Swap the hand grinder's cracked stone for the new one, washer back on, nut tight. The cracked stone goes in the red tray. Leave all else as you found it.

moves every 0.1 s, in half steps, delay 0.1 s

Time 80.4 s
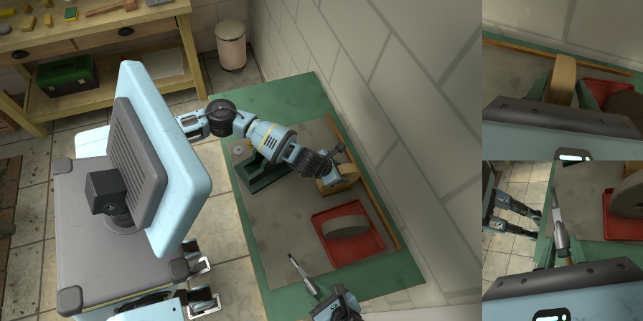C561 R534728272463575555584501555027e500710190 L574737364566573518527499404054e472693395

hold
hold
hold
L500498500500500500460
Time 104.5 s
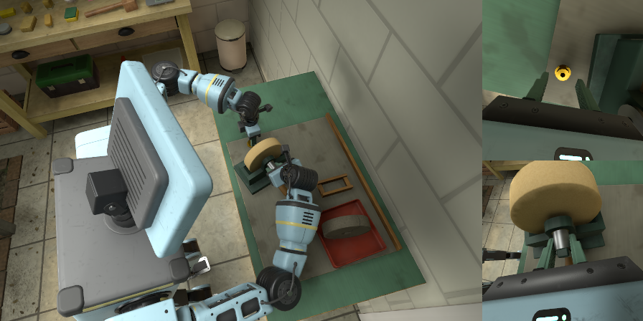C561 R511742375464575555584500555027e511717271 L494757415500600500533500406053e421692439

L498504499500500500489
L500508500
L500514500
L500518500
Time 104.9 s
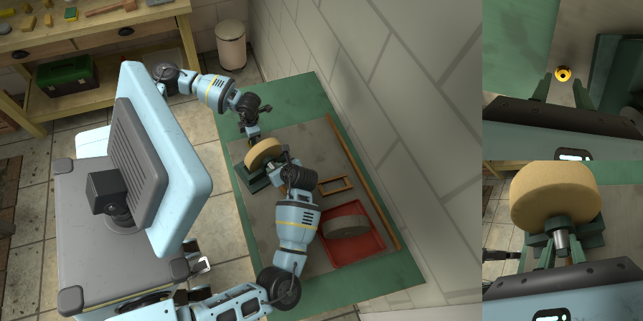C561 R511742375464575555584500555027e511717271 L494758416500600500533500406042e421692439

L500520500
L501520498
L501518498
L500514500
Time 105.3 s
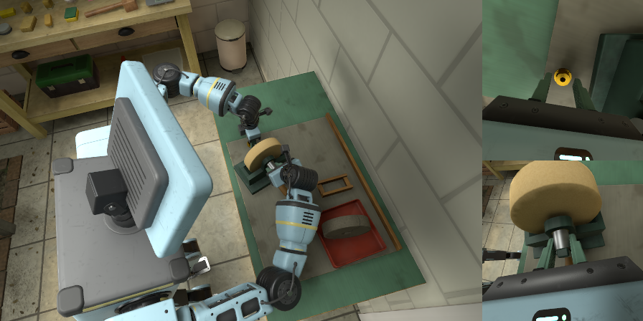C561 R511742375464575555584500555027e511717271 L494762415500600500533500406042e422694439

L500510500
L500506500
hold
hold
